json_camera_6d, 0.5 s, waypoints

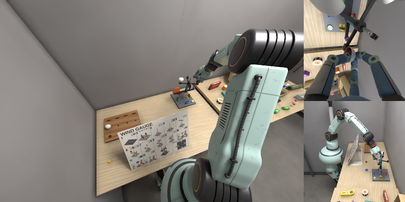R 370 -177 800, 2 23 97, 4 -97 22, 2, tips 0 -9 146, 6 4 147, -9 5 146. Base. Camera 771, 0 -62 -78
{"arm": {"position": [0.370, -0.177, 0.800], "rotation": [-0.999, -0.040, 0.028, 0.045, -0.973, 0.225], "gripper": 0.002, "thumb": [0.000, -0.009, 0.146], "index": [0.006, 0.004, 0.147], "middle": [-0.009, 0.005, 0.146]}, "base": [0.000, 0.000, 0.000]}

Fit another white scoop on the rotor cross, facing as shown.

{"arm": {"position": [0.367, -0.158, 0.785], "rotation": [-0.918, -0.311, 0.246, 0.359, -0.915, 0.183], "gripper": 0.000, "thumb": [0.001, 0.001, 0.141], "index": [-0.002, -0.007, 0.140], "middle": [-0.005, -0.003, 0.142]}, "base": [0.000, 0.000, 0.000]}
